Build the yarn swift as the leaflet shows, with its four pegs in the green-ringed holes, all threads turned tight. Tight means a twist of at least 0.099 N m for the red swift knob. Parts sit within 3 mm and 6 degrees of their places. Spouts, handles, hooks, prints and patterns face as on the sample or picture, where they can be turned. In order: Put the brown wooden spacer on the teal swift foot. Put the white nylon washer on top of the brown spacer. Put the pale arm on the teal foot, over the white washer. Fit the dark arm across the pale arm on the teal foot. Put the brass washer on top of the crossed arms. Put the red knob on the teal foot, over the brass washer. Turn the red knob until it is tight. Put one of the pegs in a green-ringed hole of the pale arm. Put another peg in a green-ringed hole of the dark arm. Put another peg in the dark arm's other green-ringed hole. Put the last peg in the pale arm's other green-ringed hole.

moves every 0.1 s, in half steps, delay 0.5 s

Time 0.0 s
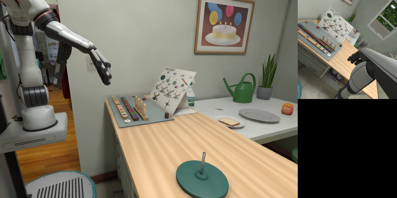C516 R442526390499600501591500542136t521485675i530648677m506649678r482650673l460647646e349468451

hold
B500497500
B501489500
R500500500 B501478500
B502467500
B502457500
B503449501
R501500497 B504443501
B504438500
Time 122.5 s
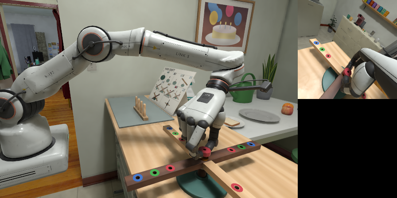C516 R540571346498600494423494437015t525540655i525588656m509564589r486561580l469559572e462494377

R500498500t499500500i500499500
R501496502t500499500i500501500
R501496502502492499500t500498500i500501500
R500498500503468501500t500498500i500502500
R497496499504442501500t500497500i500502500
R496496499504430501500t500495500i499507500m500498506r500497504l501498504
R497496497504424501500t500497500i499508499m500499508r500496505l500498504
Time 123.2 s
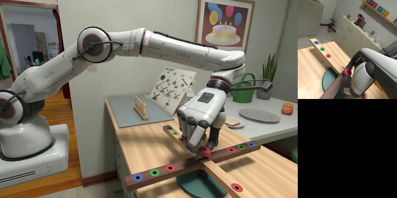C516 R541571346497600494423494437016t524539655i525590657m509564589r486561580l469559572e462495377

R497496497504418499500t500499500i499505500m500500508r500498509l501498508
R497494499506416498500m500500509r500499506l501499506
R497494499504412499500i500499500m500499507
R499496498501412497500m500499506r500500503l500500502
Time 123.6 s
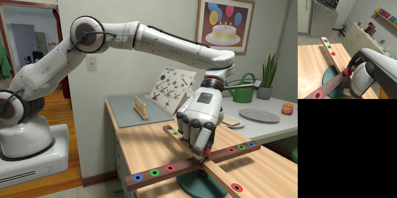C516 R541571346498600497451496413021t524536655i525594657m509564590r486560581l469559573e453484379

R497498499501408497500r500500503l500500503
R497496499501410497500r500500503
R497494497501426496500m500500501r500500503
R499494496501442496500l501499501
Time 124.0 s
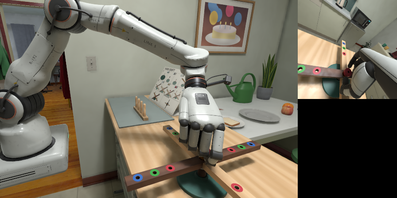C516 R541571345498600500512500401024t524535655i524599657m509562602r486557589l470556581e436469379

R499498498501452497500
R499498498502454499500
R499496498502456499500
R499496498501462497500
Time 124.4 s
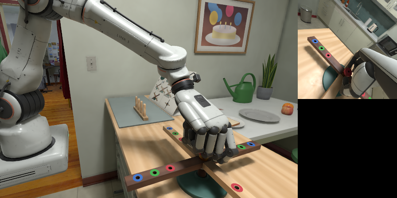C516 R541571345498600499569501428024t524535655i524598656m509562605r486557593l469556584e422462376

R499498498501466497500
R499498498502468499500
R499496498502468499500
R499496498502466499500
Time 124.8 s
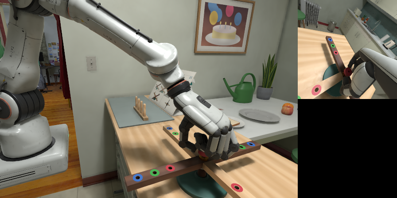C516 R541571345498600500590501456024t524535655i524598656m509562605r486557594l470555585e419460373

R499498498501464497500
R500498500501462497500
R500498500502462499500
R502496499502460499500
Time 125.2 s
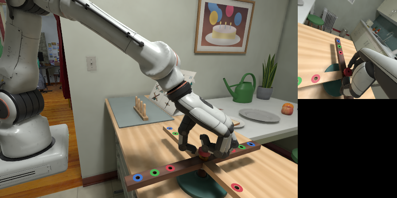C516 R541571345499600499598501480024t524535655i524598656m509562605r486557594l470555585e419460371

R501498497502460499500
R500498500502454499500
R500498500502440499500
R500498500502430499500
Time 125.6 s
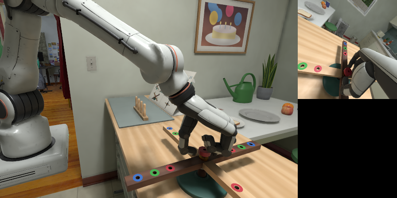C516 R541571345499600499600501507024t524535655i524598656m509562605r486557594l470555585e421462368

R500498500503422501500
R501498502503414501500
R500498500503412501500
R500500500503414503500
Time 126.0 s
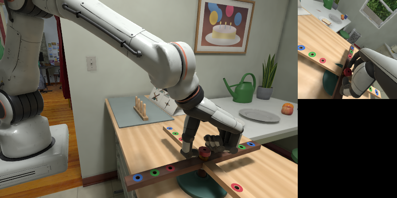C516 R542571346500600499590501543024t524535655i524598656m509562605r486557594l470555585e426465363

R499500503501418504500t500503500i500498500
R499500503501448504500t500506500i500495500
R498498501501482504500t500505500
Ri500495500
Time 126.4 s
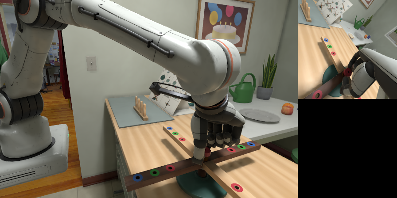C516 R542571346501600499547500588024t524535655i524598656m509562605r486557594l470555585e440476355

Rt500502500i500495500
hold
R498498501500506500500t500502500i500499500
R497498499500534500500t500499499i500498499
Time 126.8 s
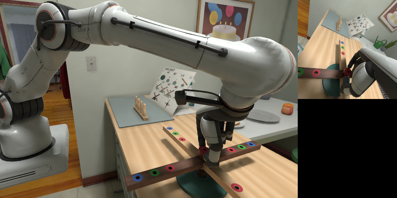C516 R542571346500600500510500600017t524540655i524594656m509562605r486557594l470555584e451487352

R497498499500566500500t500502498i501496498m500500497r500500497l500501497
R496496499499584498500t500504498i501493497m500499495r500500496l501500496
R495496498499588496500i501494498r500500496l501501496
R495496498499590496500t501506498i501494498m500500495r500500496l501501496
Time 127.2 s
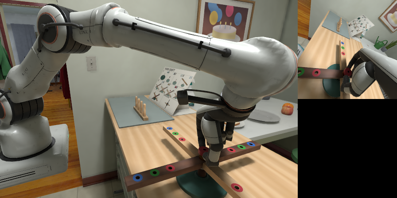C516 R542571346499600500511500599014t524541655i524591657m509562605r486557594l470555585e451487352

R493496498499582496500i501494498m500500495r500500496
R494494500499576496500r500501496l500501497
R496494499499568496500t501506499m500500496r500501496l500501497
R496496501497554497500m500500496r500501496l500501497
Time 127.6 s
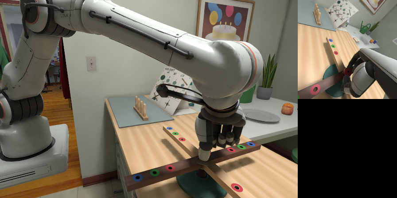C516 R542571346498600501563501577013t524541654i525590656m509561601r486557590l470556581e437473357

R496496501497542499500m500500496r499501496l500501497
R496496501497538499500i501493498m500501496r499501496l500501497
R496496499497538499500
R496496501497538499500m500502498r500502498l500501498
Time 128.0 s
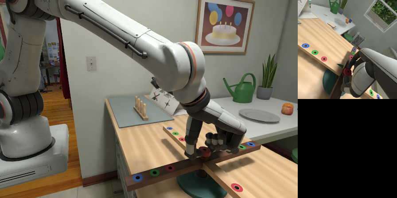C516 R542571345499600502595501530013t524542654i525590656m509561596r486558585l470557577e425464364

R496498501498536501500
R496498501498534501500
R496498501498532501500
R496498501498532501500
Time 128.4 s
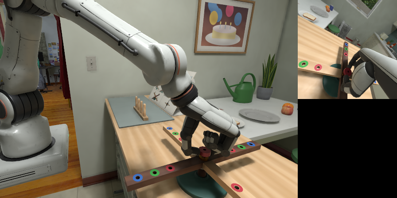C516 R541571345500600501600500499013t524542654i525590657m509562591r486559581l469559573e420461369

R496498501498534501500
R496498501498536501500
R496498501498540501500
R496498501498544501500
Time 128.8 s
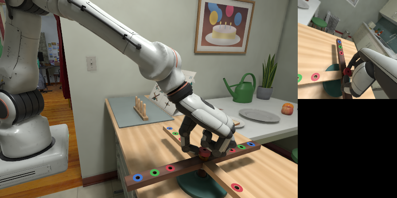C516 R541571345500600501596501473013t524542654i525590657m509563590r486560580l469560572e419460371

R496498501496548501500
R496498501496550501500
R496498501498562501500
R496498501498580501500
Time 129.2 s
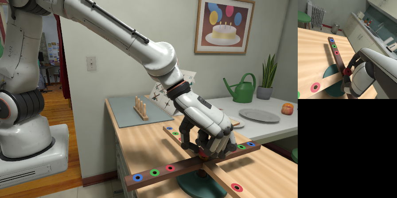C516 R541571345500600502585501448013t524542654i525590657m509563590r486560580l469560572e419460374

R497498503498592501500
R499498503499594503500
R499498503499594503500
R499498503499592503500
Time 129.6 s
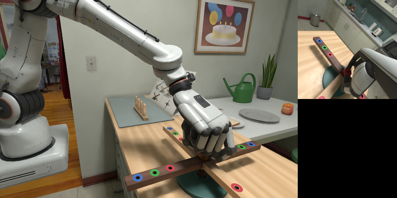C516 R541571345500600501558501419013t524542655i525590657m509563590r486560580l469560572e424462376

R499498503499590504500
R499498503501586504500
R499498503501582502500
R499498503503566501500
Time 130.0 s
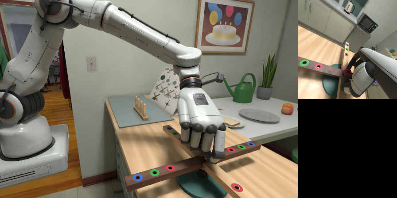C516 R541571346501600500492500400014t524541655i525589657m509563590r486560580l469560572e440472379

R498498501503536501500
R498498501
hold
hold
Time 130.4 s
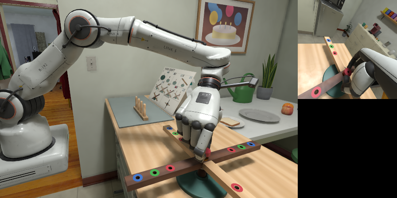C516 R541571346500600499434499425014t524541655i525589657m509563590r486560580l469560572e457488377

hold
hold
hold
Rt501503499i500497499
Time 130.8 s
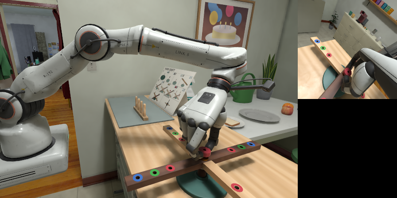C516 R541571346499600500423500436014t524542655i525589657m509563590r486560580l469560572e461494376

R497498499t499500500i500499500
Rt500499500i500501500
R497498499500494500500t500498500i500502500
R497500499500466500500t500498500i500502500
R496498499500438500500t500497500i500503500
R496496499499424498500t500493501i499507499m500499506r500500504l501498504
R497494499499418498500i499506499m500499508r500498505l500498504
R497496499499412498500t500497499m500500508r500496506l501497508
R497496499499408498500t500501499m500500508r500498508l500499505
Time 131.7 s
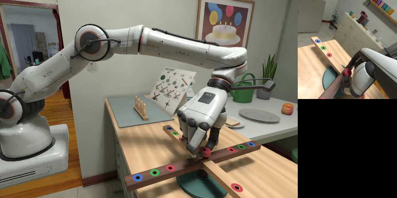C516 R541571346499600500426499433017t523540655i524591657m509563590r486560580l469560572e459491377

R497496499499406498500m500499507l501500505
R497494499501406497500m500499506r500501505l500500502
R497496499501406497500r500500503l500500502
R497496499501418496500r500500503l500500502
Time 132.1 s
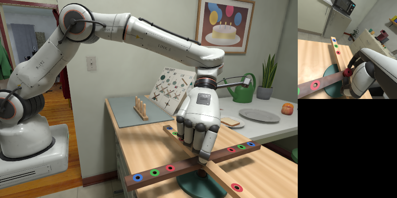C516 R541572345498600500476500403026t523533656i524598656m509562596r486559584l469558576e444474379

R497496499501436496500l501500502
R498496501501448497500
R500496500501452497500l501499501
R499496498501456497500
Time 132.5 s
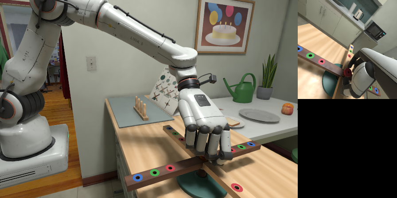C516 R541572345498600500545501411024t523535655i524598656m509562604r486557591l469557582e427464377

R499496496501462497500l500499501
R497498499501464497500
R497498499502466499500
R499498498502468499500
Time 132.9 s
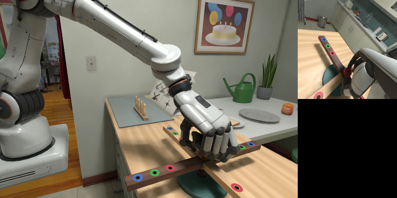C516 R541572346498600500581501442024t523535655i524598656m509562605r486557594l470556584e420461374

R499498498502468499500
R500498500502466499500
R500498500502464499500
R500498500502460499500
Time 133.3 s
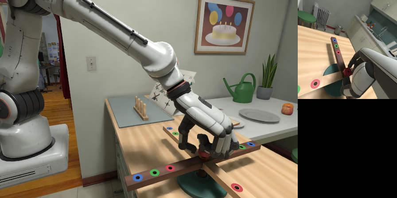C516 R541571345499600500595501468024t523535655i524598656m509562605r486557594l470555585e418460372

R500498500501460497500
R500498500502460499500
R501496502502460499500
R501496502504448499500
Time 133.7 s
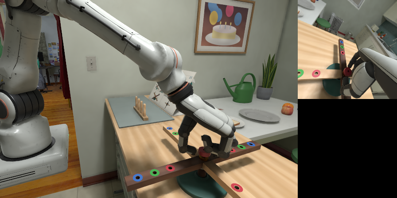C516 R541571345499600499600501493024t523535655i524598656m509562605r486557594l470555585e420461369

R501498502502434499500
R500500500503428501500
R498500501503418501500
R498500501503412501500
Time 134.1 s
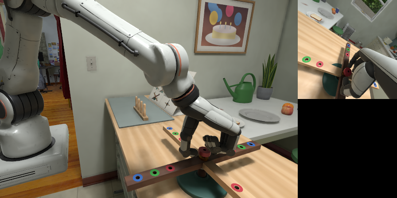C516 R542571345499600499597501523024t523535655i524598656m509562605r486557594l470555585e424463366

R501500502503414501500
R499500503501412504500
R497500503501430504500t501506500i501495500
R499500503501466504500
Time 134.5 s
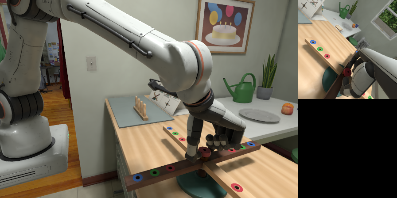C516 R542571346500600499574500567024t523535655i524598656m509562605r486557594l470555585e434471358

Ri501495500
Ri500495500
Rt500501500i500495500
R496496501t500501500i500495500
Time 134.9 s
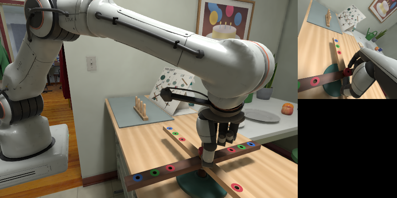C516 R542571346501600500518500598024t523535655i524598656m509562605r486557594l470555585e449486352

R496496499500518500500t500498500i500499500
R497498499500552500500t500501499i500498499m500500499r500500499l501500499
R497498497500576500500t501504498i501496497m500500496r500500496l501501496
R495496498499588498500t500506498i501494497m500500495
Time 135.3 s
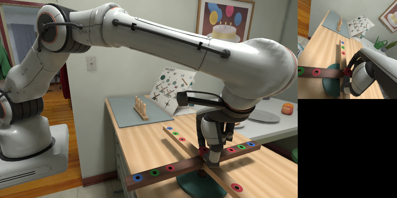C516 R542571346500600500510500600015t524541655i524592657m509562605r486557594l470555585e451488352

R495496498499590498500m500500495r500500496l501501496
R495494498499584496500t501506498i501493498m500500495r500500496l501501496
R496494499499578496500m500500496r500500496
R494494500497574497500m500500496r500501496l500501497
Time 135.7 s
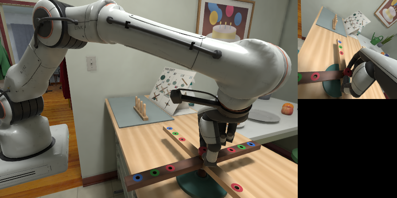C516 R542572346499600500534500594015t524540654i525590657m509562604r486557594l470555584e443479354

R496494499497560497500m500500496r500501496l500501497
R496496499497548497500m500500496r499501496l500501497
R496496499497542499500m500500496r499501496l500501497
R496496499497540499500
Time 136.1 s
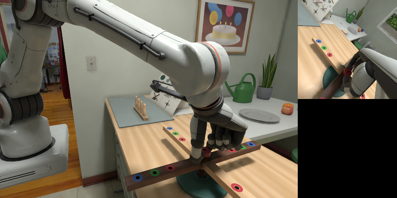C516 R542572345498600501584501554013t524541654i525589656m509562598r486557588l470557578e429467362

R496496499497538499500m500501497r500502497l500501498
R496496501497536499500
R496496501498536501500m500502498
R496496501498534501500r499502499
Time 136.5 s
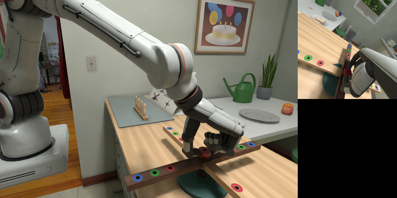C516 R542572345499600501599501514013t525542654i525589656m509562593r486558583l470558575e422462367

R496496501498532501500
R496496501497532499500
R496496501497534499500
R496496501498538501500
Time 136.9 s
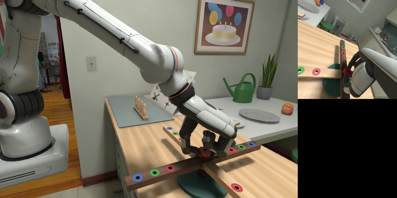C516 R541572345499600501599501485013t525542654i525590656m509563589r486560580l469559572e419461370

R496496501498542501500
R496496501498548501500
R496496501498550501500
R496496501498554501500
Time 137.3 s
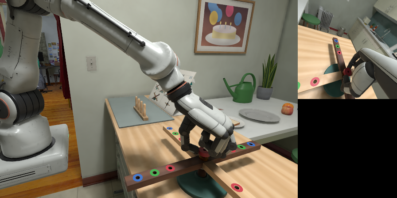C516 R541572345500600501592500461014t525542654i525590656m509564588r485561579l469559572e418460373

R496496501498570501500
R497496503498588501500
R499496503499594503500
R499496503499596503500
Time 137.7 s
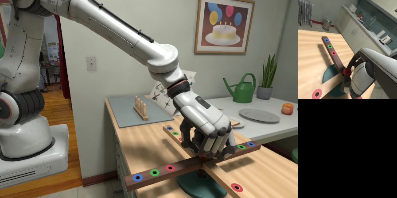C516 R541572345500600501574501433014t525542654i525590656m509564588r485561579l469559572e421461375

R499496503499592503500
R499496503499590503500
R499496503501586502500
R499496503501580502500
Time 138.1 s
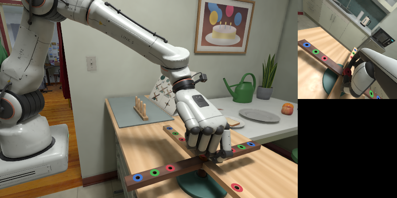C516 R541572345501600501527501404014t525541654i525589656m509564588r485561579l469559572e434467379

R501496502503574503500
R501498502503552501500
hold
hold
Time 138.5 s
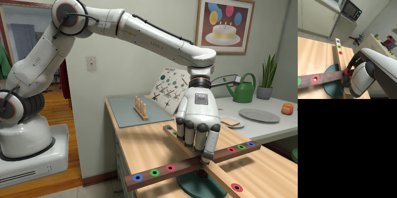C516 R541571346500600499459499409014t524541654i525589657m509564588r485561579l469559572e451482379

R498496501501500502500
hold
hold
hold
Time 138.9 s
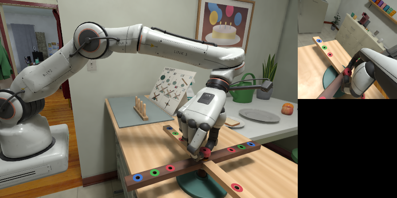C516 R541571346500600500423500436014t524541654i525589657m509564588r485561579l469559572e461493376

hold
hold
Rt500503499i500497498
R497498499t501500500i500499500
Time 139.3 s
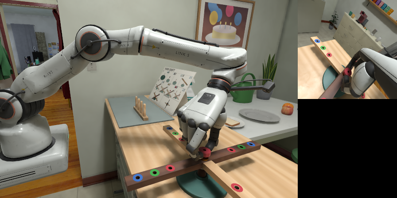C516 R541571346499600500423499436014t524541654i525589657m509564588r485561579l469559572e461494376

Rt500499500i500501500
R497496499500494500500t500498500i500501500
R497498499500466500500t500498500i500502500
R497498499500438500500t500497500i500503500
R496496499499424498500t499494500i499507500m500498506r500497504l501497503
R496496499499416498500t499496500m500497510r501496505l501496505
R496496501499412498500t500498500m500499512r500498509l501497508
R498496501501410497500m500500509r500499506l501499506
